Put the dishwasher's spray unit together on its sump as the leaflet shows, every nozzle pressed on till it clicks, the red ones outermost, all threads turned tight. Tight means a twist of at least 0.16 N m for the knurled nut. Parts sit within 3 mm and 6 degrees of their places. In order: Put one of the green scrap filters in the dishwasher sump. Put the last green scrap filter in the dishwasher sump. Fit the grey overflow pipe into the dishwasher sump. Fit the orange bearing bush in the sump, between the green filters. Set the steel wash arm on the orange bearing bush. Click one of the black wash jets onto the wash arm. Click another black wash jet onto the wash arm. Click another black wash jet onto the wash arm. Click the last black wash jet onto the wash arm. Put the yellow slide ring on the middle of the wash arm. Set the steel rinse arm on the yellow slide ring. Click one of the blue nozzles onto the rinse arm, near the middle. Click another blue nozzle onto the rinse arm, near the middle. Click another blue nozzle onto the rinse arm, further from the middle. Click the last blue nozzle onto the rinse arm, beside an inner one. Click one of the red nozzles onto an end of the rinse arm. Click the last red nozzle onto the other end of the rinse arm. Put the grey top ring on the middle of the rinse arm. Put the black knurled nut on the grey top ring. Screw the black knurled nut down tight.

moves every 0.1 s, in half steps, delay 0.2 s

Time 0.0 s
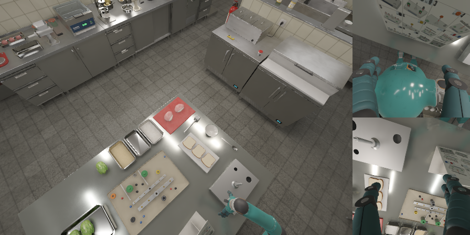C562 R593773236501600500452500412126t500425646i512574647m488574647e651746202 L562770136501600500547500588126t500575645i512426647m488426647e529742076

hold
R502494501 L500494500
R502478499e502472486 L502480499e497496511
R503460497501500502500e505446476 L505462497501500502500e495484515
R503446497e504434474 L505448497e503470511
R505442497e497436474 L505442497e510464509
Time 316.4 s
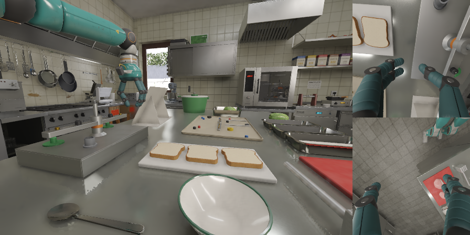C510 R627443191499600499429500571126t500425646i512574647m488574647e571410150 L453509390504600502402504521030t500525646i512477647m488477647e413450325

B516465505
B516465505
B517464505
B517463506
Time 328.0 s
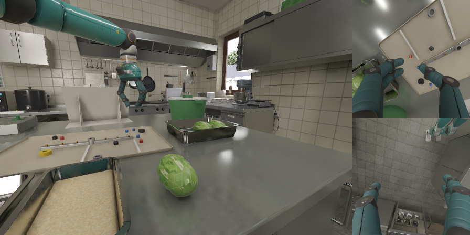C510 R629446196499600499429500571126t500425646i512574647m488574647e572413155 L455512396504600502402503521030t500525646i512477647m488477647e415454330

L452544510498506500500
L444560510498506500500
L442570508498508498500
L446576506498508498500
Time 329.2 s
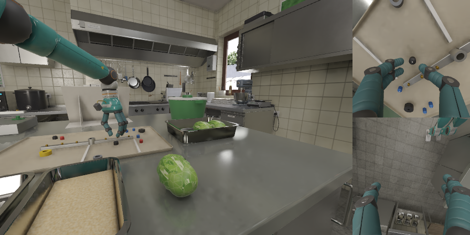C510 R629446196499600499429500571126t500425646i512574647m488574647e572413155 L433544398505600498406506533031t500525646i512477647m488477647e411464330

L498512502
L496526504
L498536502
L500536502
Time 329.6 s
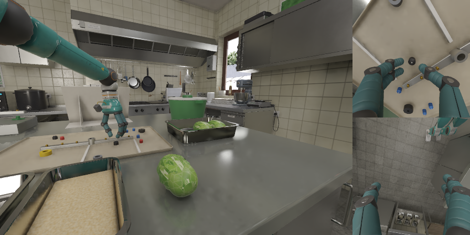C510 R629446196499600499429500571126t500425646i512574647m488574647e572413155 L432545399505600498406505533031t500525646i512477647m488477647e411464331

L500528500
L500516500
L500508500
hold
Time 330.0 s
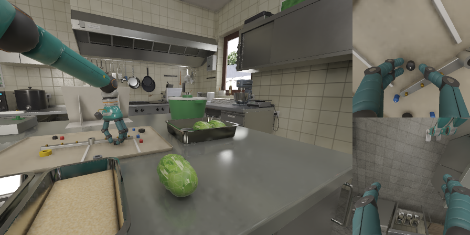C510 R629446196499600499429500571126t500425646i512574647m488574647e572413155 L432551399505600498406505533031t500525646i512477647m488477647e413468332

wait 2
L500500500t500495500i500506500m500505500
L500498500
Lt500495500i500506500m500505500
Lt500495500i500506500m500505500
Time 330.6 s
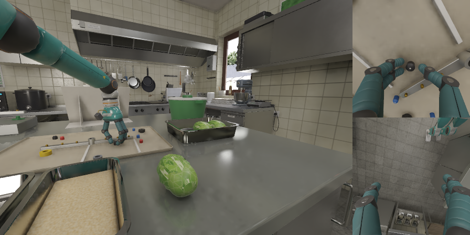C510 R629446196499600499429500571126t500425646i512574647m488574647e572413155 L432552399505600498406505533026t500522645i512479647m488478647e413468332

Lt500495500i500506500m500505500
Lt500495500i500506500m500505500
Lt500495500i500506499m500505500
Lt500501500i500501499m500502500
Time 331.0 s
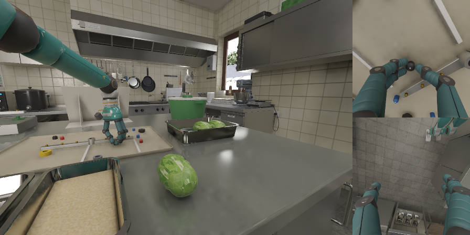C510 R629446196499600499429500571126t500425646i512574647m488574647e572413155 L432552399505600498406505533014t500516645i512486647m488484647e413468332

Lt500497498i500503498m500502499
Lt500493497i500506498m500504498
L500498500i500505498
L500490500
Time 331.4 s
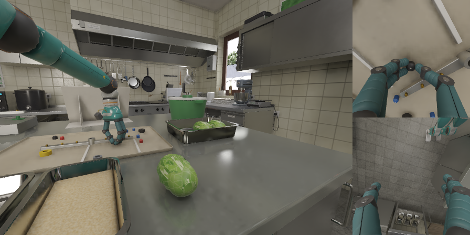C510 R629446196499600499429500571126t500425646i512574647m488574647e572413155 L432552399505600498406505533012t500516645i512487647m488486647e413468332

L500478500m500505498
L500462500
L500446500i500504499
L500426500
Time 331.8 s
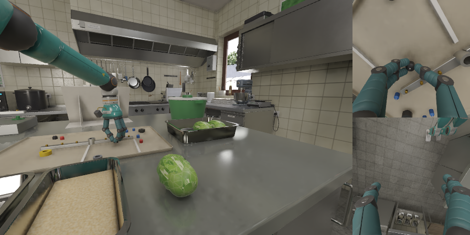C510 R629446196499600499429500571126t500425646i512574647m488574647e572413155 L432549399505600498406505533010t500515645i512488646m488486646e412467331

L500410500
L498404500
L498404500
L498406500
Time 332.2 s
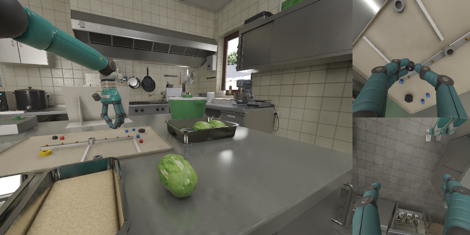C510 R629446196499600499429500571126t500425646i512574647m488574647e572413155 L432532399505600498406505533010t500515645i512489646m488486646e410461329

L500412500
L500444498
hold
L500500500t500495498i500501499
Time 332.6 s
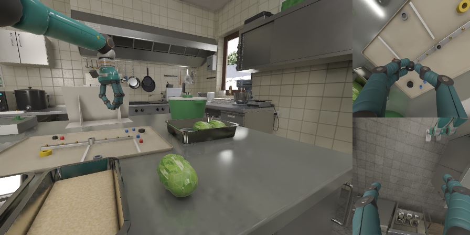C510 R629446196499600499429500571126t500425646i512574647m488574647e572413155 L432512399505600498406506533010t500514645i512489646m488486646e409456328

Lt500497499m500504499
hold
Li500501500
Li500501500m500505498 B499500500
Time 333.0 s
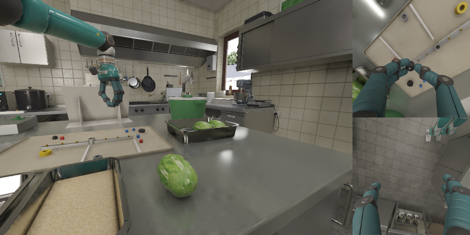C510 R629446196499600499429500571126t500425646i512574647m488574647e572413155 L432512399505600498406506533010t500514645i512489646m488485646e410455328

B496500499
B491501498
B486502497
B481503496
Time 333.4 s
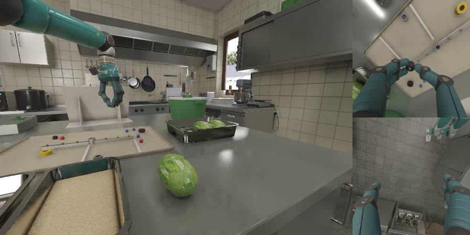C510 R628446195499600499430500571126t500425646i512574647m488574647e572413155 L432512399505600498406505533011t500515645i512488646m488486646e409455328

B477503495
B472503493
B468504492
B464504492
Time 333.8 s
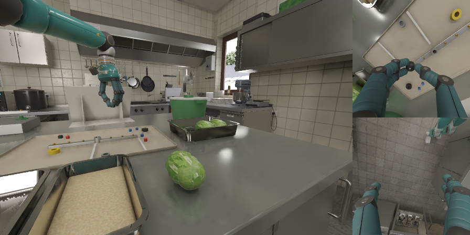C510 R630445194499600499429500571126t500425646i512574647m488574647e574412153 L433511397505600498406506533011t500515645i512488647m488486646e411454326

B459505491
B455506490
B452506489
B449506488
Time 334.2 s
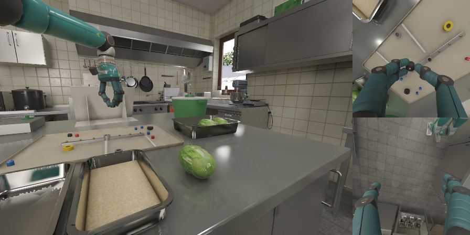C510 R629445193499600499430500572126t500425646i512574647m488574647e575411155 L436510399505600498406505534011t500515645i512488647m488486646e413454330

B445507487
B442508487
B439508487
B436508486
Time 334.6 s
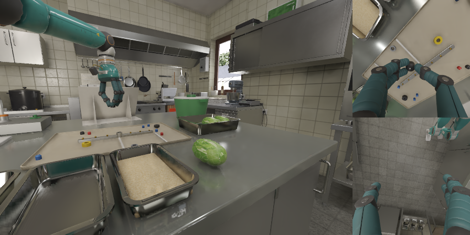C510 R628447194499600499430500571126t500425646i512574647m488574647e574414156 L433512399505600498406505533011t500515645i512488647m488486646e412456330

B434509485
B432509484
B430509484
B428509484
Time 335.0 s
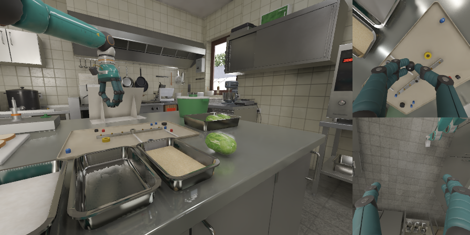C510 R631440195499600499429500571126t500425646i512574647m488574647e575407154 L434506398505600498406505532011t500515645i512488647m488486646e412449327

B427510483
B426510483
B426510483
B425510483
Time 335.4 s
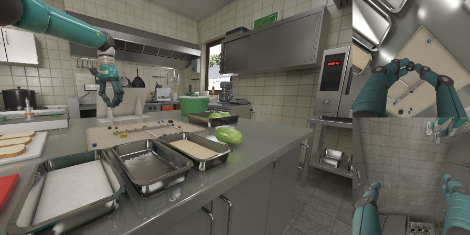C510 R629445194499600499429500570126t500425646i512574647m488574647e573412153 L431511396505600498405505532011t500515645i512488647m488486646e409455325

B425510483
B425510483
B426509483
B427509483
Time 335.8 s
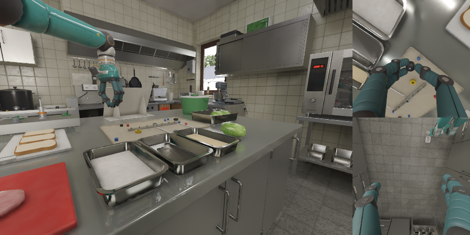C510 R628445187499600499430500571126t500425646i512574647m488574647e575412150 L433510392505600498406506533011t500515645i512488647m488486646e412454323

B428509484
B429510484
B431509484
B433509484
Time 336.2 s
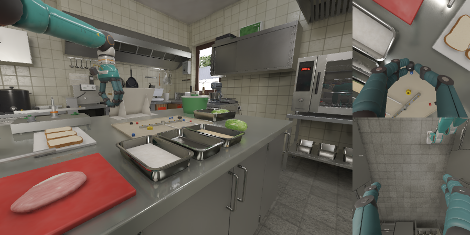C510 R631447195499600499429500570126t500425646i512574647m488574647e575414154 L434512397505600498405506532011t500515645i512488647m488486646e411456326

B435508485
B437508486
B441508487
B444507487
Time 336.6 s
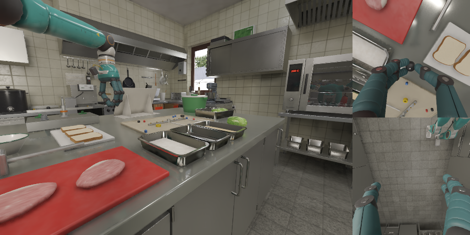C510 R630445188499600499430500571126t500425646i512574647m488574647e577412150 L435510392505600498406506533011t500515645i512488647m488486646e414454323

B447507488
B451506489
B454506490
B458505490
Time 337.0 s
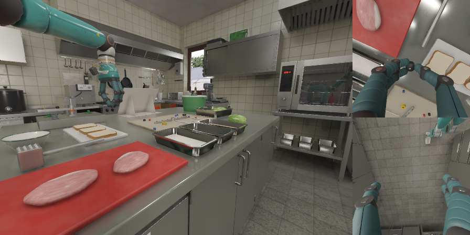C511 R630442193499600499429500570126t500425646i512574647m488574647e576410154 L432508395505600498405506532011t500515645i512488647m488486646e411452325

B462505491
B466504492
B471503494
B475503495
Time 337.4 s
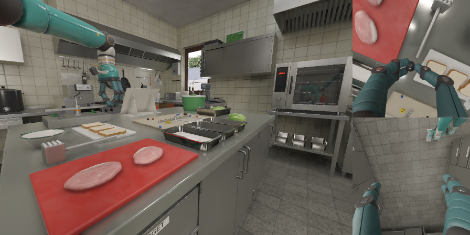C510 R627447195499600499430500571126t500425646i512574647m488574647e573414156 L432513399505600498406506533011t500515645i512488647m488486646e410456329

B480503495
B484502496
B489501498
B494501499
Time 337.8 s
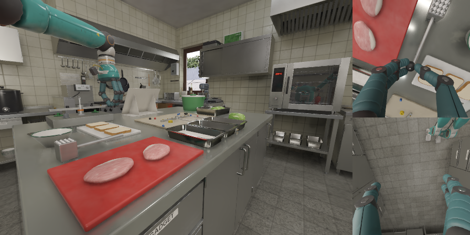C509 R627444188499600499431500573126t500425646i512574647m488574647e571412150 L436510397505600498407506535011t500515645i512488647m488486646e412454327

B497501499
B497503500
B494508501
B490513501
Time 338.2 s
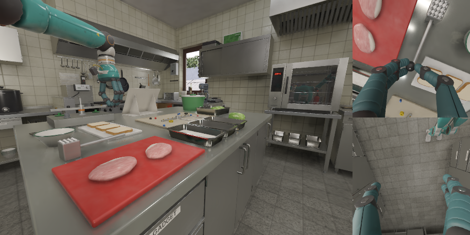C509 R630447197499600499429500571126t500425646i512574647m488574647e573414156 L432512399505600498406506532011t500515645i512488647m488486646e410456328

B486518500
B483523501
B481526501
B478529501
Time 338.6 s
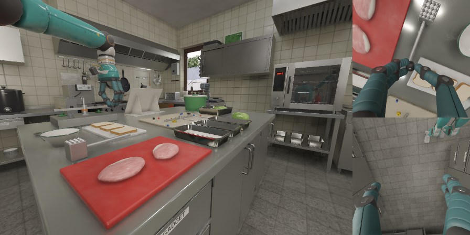C510 R630449192499600499429500571126t500425646i512574647m488574647e575416151 L434514395505600498406505533011t500515645i512488647m488486646e413458324

B476532501
Lt500495498 B474535502
B473536502
B472537502
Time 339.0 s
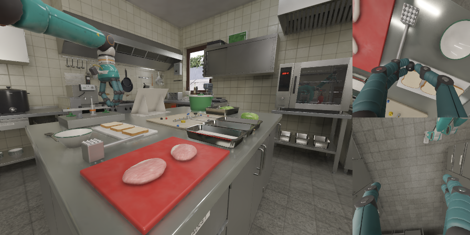C509 R627445195499600499429500571126t500425646i512574647m488574647e573412154 L430511397505600498406505532011t500515645i512488647m488486646e410454326

B472537501
B473537501
B474536502
B474534502
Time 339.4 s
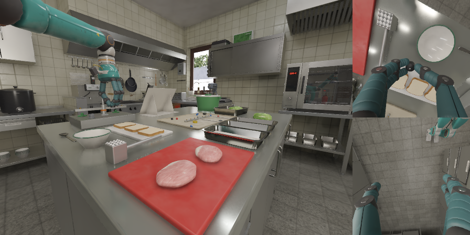C510 R629445192499600499430500571126t500425646i512574647m488574647e575412151 L433511395505600498406506533010t500515645i512488647m488486646e413454324

B476532501
B478529501
B481526501
B483522501
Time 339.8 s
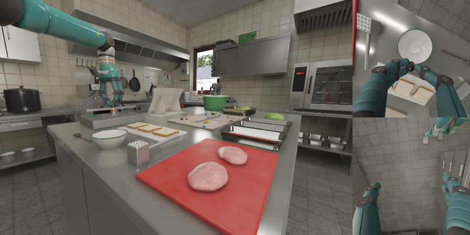C510 R628446198499600499429500570126t500425646i512574647m488574647e575414156 L429512398505600498405506532010t500515645i512488647m488486646e410456327

B487518501
B490513501
B494508500
B497504500
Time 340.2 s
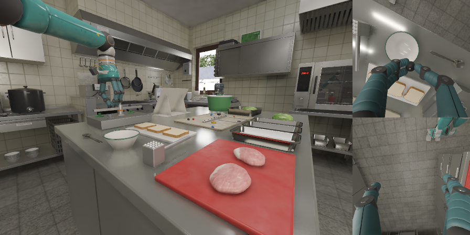C509 R629445193499600499430500572126t500425646i512574647m488574647e572412152 L434511398505600498406506534010t500515645i512488647m488486646e411454327

hold
B501503501
B501506500
B500509500
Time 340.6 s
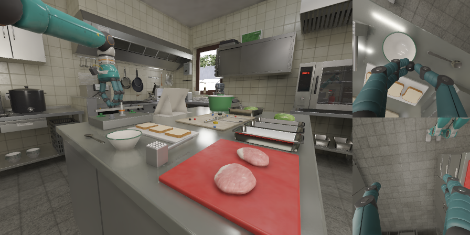C509 R629445193499600499430500572126t500425646i512574647m488574647e572412152 L434511398505600498406506534010t500515645i512488647m488486646e411454327

B500512501
B501515501
B501517501
B501519501
